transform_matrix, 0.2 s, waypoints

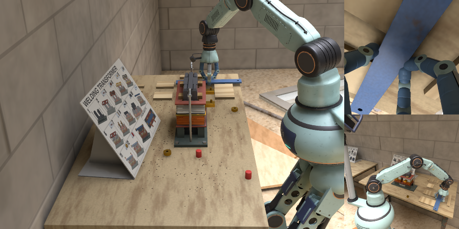R 266 -540 18, 3 9 -100, -17 -98 -10, 24, tips 0 -41 146, 5 8 141, -5 8 141. Base. Camera 632 1452 802, -8 -90 -43, -99 11 -4
matrix: 0.985 -0.169 0.025 0.266 -0.171 -0.981 0.093 -0.540 0.009 -0.096 -0.995 0.018; gripper: 0.024; thumb: 0.000 -0.041 0.146; index: 0.005 0.008 0.141; middle: -0.005 0.008 0.141
base: 0.000 0.000 0.000

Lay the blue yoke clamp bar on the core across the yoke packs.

matrix: 0.985 -0.169 0.026 0.266 -0.170 -0.981 0.092 -0.540 0.010 -0.096 -0.995 0.026; gripper: 0.009; thumb: 0.000 -0.007 0.133; index: -0.016 -0.009 0.122; middle: 0.016 -0.009 0.121
